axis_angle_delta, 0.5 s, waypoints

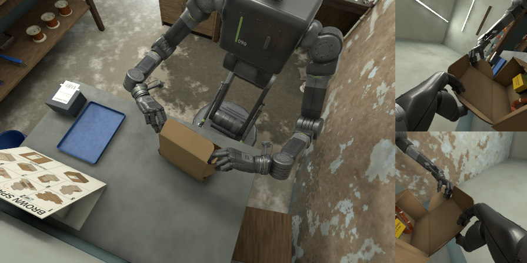R 511 -137 189, 57 56 -60, 3 72 70, 20, tips 12 32 122, 23 65 123, 6 69 124, -9 40 63, -21 39 57. L 513 105 188, 56 -56 -61, -2 73 -69, 30, tips 13 -25 123, 23 -68 124, 6 -71 125, -10 -40 65, -21 -39 58. Base. Camera 724 132 900, -37 -19 -91, -53 85 4

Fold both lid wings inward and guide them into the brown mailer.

right position: -1.7 3.6 -0.7; rotation: -0.23 -0.82 0.53 13.6; gripper: 0.0; thumb: 0.4 1.3 -0.2; index: 0.0 -0.6 -0.1; middle: 0.0 -1.1 -0.2; ring: -0.1 0.0 -0.4; little: 0.0 0.1 -0.4
left position: -1.9 -3.6 -0.7; rotation: 0.21 -0.82 -0.54 13.5; gripper: 0.0; thumb: 0.4 -2.1 -0.4; index: -0.1 1.1 -0.2; middle: 0.0 1.2 -0.3; ring: 0.0 0.0 -0.5; little: 0.1 -0.1 -0.4
base: 0.0 0.0 0.0
